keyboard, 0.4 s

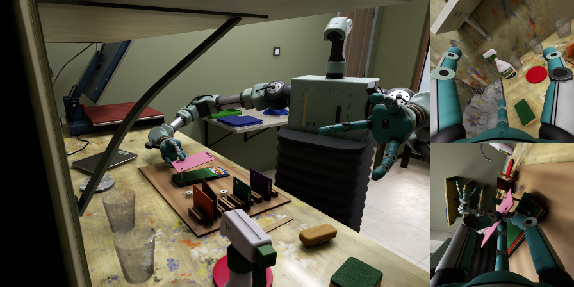R -120 370 904, 51 10 -86, 12 98 18, 0, tips 0 -10 146, 5 4 146, -6 4 146. L 278 158 513, -88 8 -47, -45 16 88, 142, tips 0 82 147, 71 -41 147, -71 -41 147. Base. Camera 445, 0 32 95, 100 1 0

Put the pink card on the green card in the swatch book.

R> a1 f3 s3 i1 l3
